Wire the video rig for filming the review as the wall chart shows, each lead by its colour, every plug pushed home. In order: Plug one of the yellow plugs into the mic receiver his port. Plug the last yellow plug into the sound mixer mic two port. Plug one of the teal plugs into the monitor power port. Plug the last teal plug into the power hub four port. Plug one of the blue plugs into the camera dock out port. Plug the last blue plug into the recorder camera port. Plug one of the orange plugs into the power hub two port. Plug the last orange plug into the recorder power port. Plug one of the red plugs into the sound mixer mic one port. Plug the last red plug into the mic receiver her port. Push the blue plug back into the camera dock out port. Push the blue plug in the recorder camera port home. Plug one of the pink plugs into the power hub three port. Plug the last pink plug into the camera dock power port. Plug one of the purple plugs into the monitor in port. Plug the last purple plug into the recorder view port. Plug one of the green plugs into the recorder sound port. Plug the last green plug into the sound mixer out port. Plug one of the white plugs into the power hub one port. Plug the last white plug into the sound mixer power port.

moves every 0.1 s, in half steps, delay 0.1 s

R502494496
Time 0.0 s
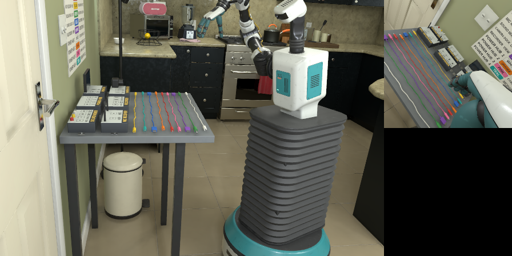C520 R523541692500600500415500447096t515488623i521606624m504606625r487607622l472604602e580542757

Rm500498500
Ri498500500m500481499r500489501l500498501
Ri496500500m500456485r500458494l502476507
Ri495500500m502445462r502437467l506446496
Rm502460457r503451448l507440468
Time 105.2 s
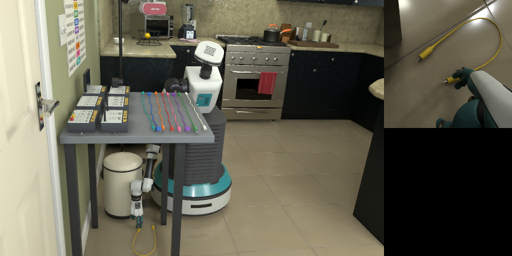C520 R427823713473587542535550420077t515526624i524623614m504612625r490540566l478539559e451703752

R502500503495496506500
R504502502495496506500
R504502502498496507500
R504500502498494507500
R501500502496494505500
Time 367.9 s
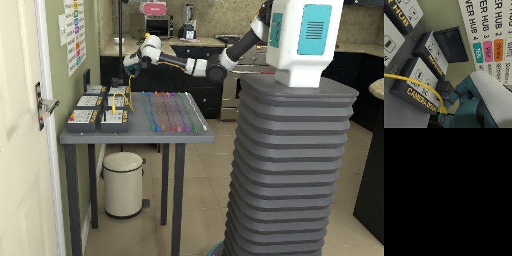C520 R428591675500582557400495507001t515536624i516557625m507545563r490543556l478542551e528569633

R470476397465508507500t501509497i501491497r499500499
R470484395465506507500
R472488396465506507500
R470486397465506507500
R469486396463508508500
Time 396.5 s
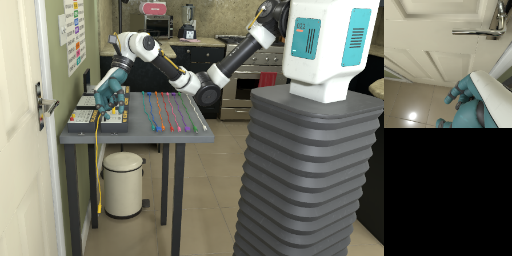C520 R446583495539573444410544495016t515526624i515569626m507544574r490540566l479539560e514575556

R503554500e498554507
R502554499500500500500e499552506
R502550499e498550507
R504542499e495548506
R504542499e496548508
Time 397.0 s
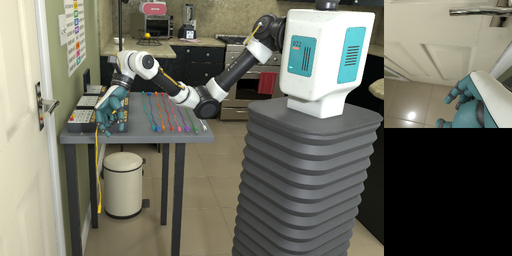C520 R446597495539573444410544495016t515526624i515569626m507544574r490540566l479539560e514588556

R503540500e495546506
R502540499e493546508
R502540499e493546508
R503542498e493546508
R503540500e494546509
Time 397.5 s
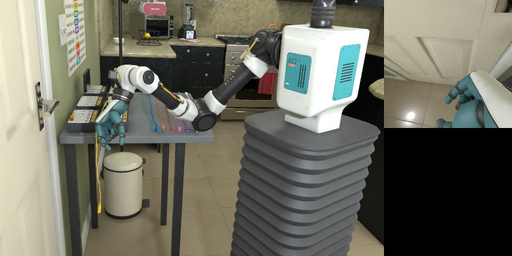C520 R446609495539573444410544495016t515526624i515569626m507544574r490540566l479539560e513600557

R503540500e493546510
R503536500e490544510
R503528498e487544510
R502512499e487530510
hold
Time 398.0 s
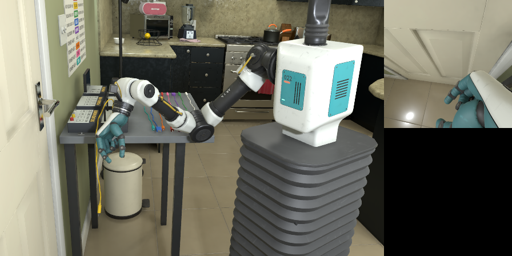C520 R446618495539573444410544495016t515526624i515569626m507544574r490540566l479539560e511612559

R503494500
hold
hold
hold
hold
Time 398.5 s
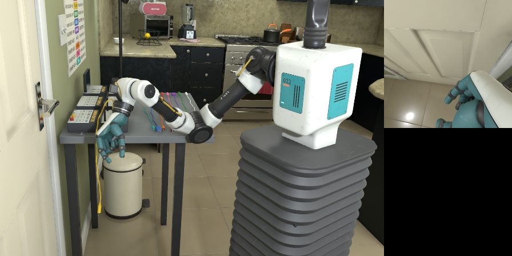C520 R446618495539573444410544495016t515526624i515569626m507544574r490540566l479539560e510613560

B502502498
B509510491
B519522481
B529532472
B536538466
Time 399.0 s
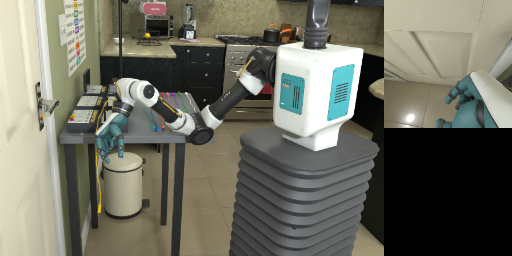C520 R445618494537573442410544498016t515526624i515569626m507544574r490540566l479539560e511614556

B537540465
B532535469
B523525477
B511512488
hold
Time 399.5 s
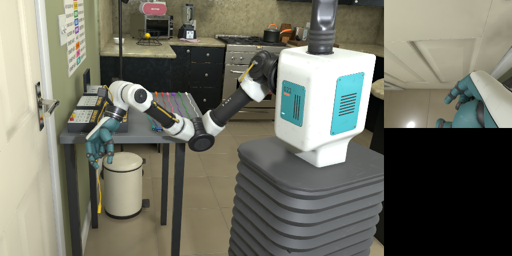C520 R439618485531573440411544508016t515526624i515569626m507544574r490540566l479539560e512613542

hold
hold
hold
hold
hold
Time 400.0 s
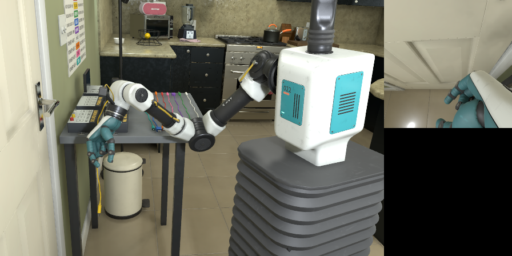C520 R439618487531573439411544508016t515526624i515569626m507544574r490540566l479539560e512613541

hold
hold
R500498507506498505500t500502500i499498500
R498500514513494508500t501508498i501492498m500500498r500500499l500500499
R496500521521490512500t500504499i500496499m500500499r499500500
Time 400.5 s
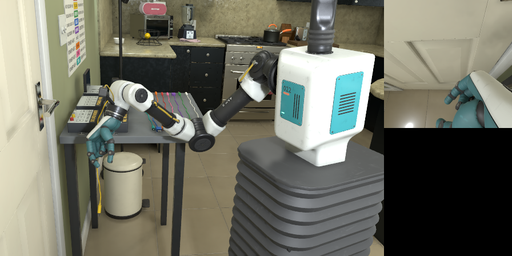C520 R439618488530575441410542508014t515527624i515568626m507544574r490540566l479539560e512614541

R493502528526488515500t500499500i500501500m499500500l500500501
R493504533530486517500i499504501r500500501l500500501
R494504535532486519500m500500501
R494504535532486519500
R494504535532486519500
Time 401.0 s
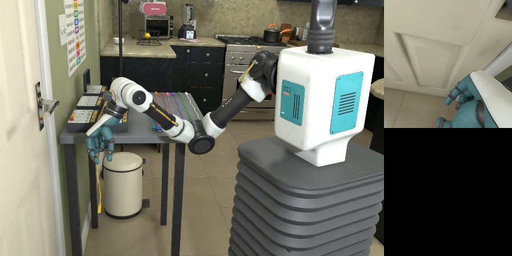C520 R436620496524590464404528506013t515528624i515567626m506544574r490540566l479539560e512614537

R494506535532486519500
R494506535532486519500
R494508535532486519500
R494508535532486519500
R495508534532486519500
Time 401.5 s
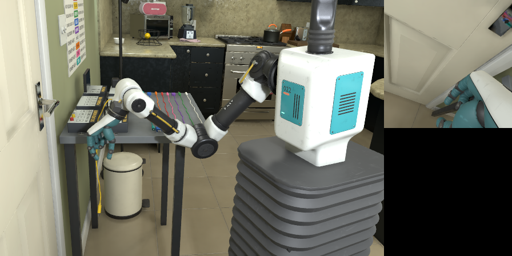C520 R434623506512599491401512500013t515528624i515567626m506544574r490540566l479539560e514617534

R494506535532486519500
R494508535532486519500
R494508535532486519500
R495510534532486519500
R495510534532488519500
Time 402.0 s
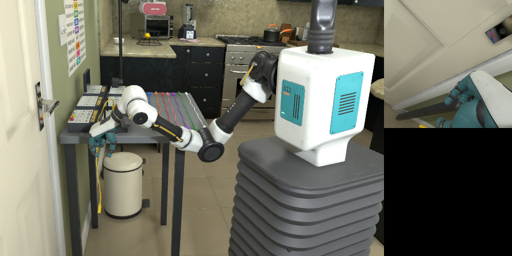C520 R431626516496598519401498489013t515528624i515567626m506544574r490540566l479539560e519620534

R495510536532486519500
R495508536530486520500
R495508534528488517500
R496508528524490515500
R497506522520492513500
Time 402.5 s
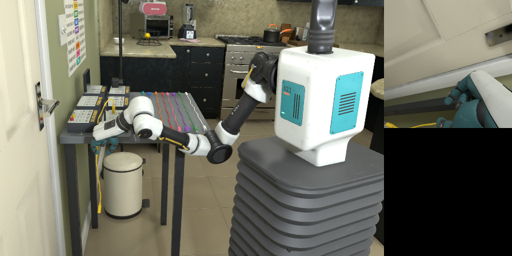C520 R428629526477588542404487475013t515528624i515567626m506544574r490540566l479539560e528624539

R499504516514492509500
R500500507509496506500
hold
hold
hold
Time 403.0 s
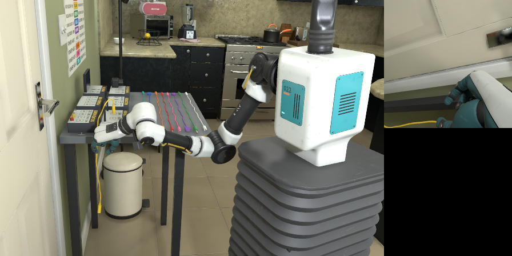C520 R428629529472583548406485471013t515528624i515567626m506544574r490540566l479539560e531624541

R501520502t500503500i500497500r500500499l500500499
R498544504503502500500t501508498i501492498m500500498r500500498l500500498
R495570506506504501500t500503499i500497499m500500499r500500499l501500500
R493580508506504501500t500498501i500503501m500500501r500500501
R494590509507504500500i499505501m500500501l500500501
R494592509508504501500
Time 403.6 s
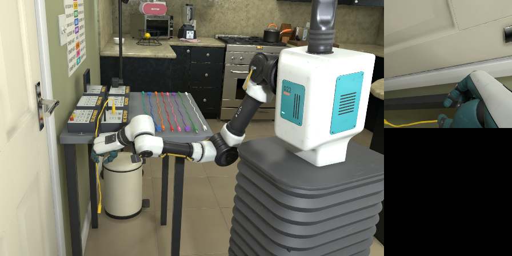C520 R426642530473582551405485473007t515531623i515564625m506544574r490540565l479539559e534626539

R493592508507504502500t500499500
R493596508507502502500
R492592509507502502500
R492590509507504502500
R493586510506504501500
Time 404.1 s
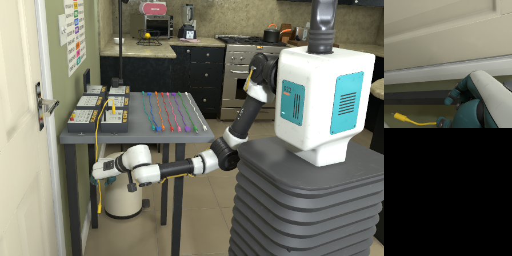C520 R424665533474578556404487474012t515529624i515566625m507544574r490540566l478539560e536628534

R494576515506502501500
R493560518
R494550519
R494536519
R496532521
